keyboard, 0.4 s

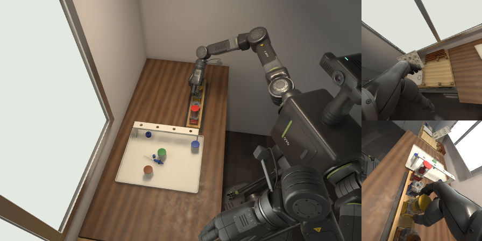R 101 1026 1022, 0 100 0, -40 0 -91, 54, tips 15 12 124, 24 81 125, 6 80 125, -10 40 61, -22 40 55. L 105 594 139, 0 100 0, 96 0 28, 96, tips 15 12 123, 21 -106 124, 4 -106 125, -13 -107 122, -28 -104 102. Base. Camera 1154, 0 79 61, 100 0 0

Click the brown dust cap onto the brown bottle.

R> a4 r51 s6 z5 thumb 0 -1 0 index 0 3 0 middle 0 2 1 ring 0 0 2 little 0 -2 4
